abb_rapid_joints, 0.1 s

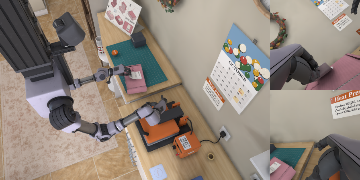R joints 21 0 97 44 -77 21, 583 -95 214, -9 78 -61, 100 9 -3, 96, tips 16 -12 123, 26 104 125, 5 106 125, -11 40 66, -27 38 60. L joints -15 3 109 35 -11 -36, 502 250 120, 74 -5 -67, -66 13 -74, 0, tips 15 -41 124, 21 -52 125, 5 -52 124, -12 -43 56, -28 -40 51. Torso joints 710. Base. Camera 249 -785 1497, 15 53 -83, 95 -31 -3
T_ROB_R: MoveAbsJ [20.6,-0.2,97.4,44.1,-76.8,20.6], vmax, fine, tool0;
T_ROB_R: g_MoveTo 96.0;
T_ROB_R: Set_thumb [15.6,-12.0,123.1];
T_ROB_R: Set_index [25.7,103.7,125.0];
T_ROB_R: Set_middle [5.0,106.3,125.1];
T_ROB_R: Set_ring [-11.3,39.8,65.7];
T_ROB_R: Set_little [-27.1,37.8,59.8];
T_ROB_L: MoveAbsJ [-15.3,2.8,109.3,35.3,-11.1,-36.1], vmax, fine, tool0;
T_ROB_L: g_MoveTo 0.0;
T_ROB_L: Set_thumb [14.8,-40.7,123.5];
T_ROB_L: Set_index [20.9,-52.4,125.0];
T_ROB_L: Set_middle [5.0,-52.0,124.0];
T_ROB_L: Set_ring [-11.8,-43.1,55.7];
T_ROB_L: Set_little [-27.8,-40.4,50.5];
Set_torso [709.7];
Set_base [0.0,0.0,0.0];

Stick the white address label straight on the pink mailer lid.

T_ROB_R: Set_thumb [15.5,-12.4,122.8];
T_ROB_R: Set_index [25.8,104.9,124.9];
T_ROB_R: Set_middle [5.0,106.1,125.2];
T_ROB_R: Set_ring [-11.6,40.0,65.4];
T_ROB_R: Set_little [-27.4,37.9,59.5];
T_ROB_L: MoveAbsJ [-13.3,1.1,109.0,21.4,-18.4,-24.3], vmax, fine, tool0;
T_ROB_L: g_MoveTo 0.2;
T_ROB_L: Set_thumb [14.9,-40.0,123.2];
T_ROB_L: Set_index [20.9,-53.3,124.8];
T_ROB_L: Set_middle [5.0,-52.9,124.0];
T_ROB_L: Set_ring [-11.7,-43.2,55.8];
T_ROB_L: Set_little [-27.4,-39.7,51.2];
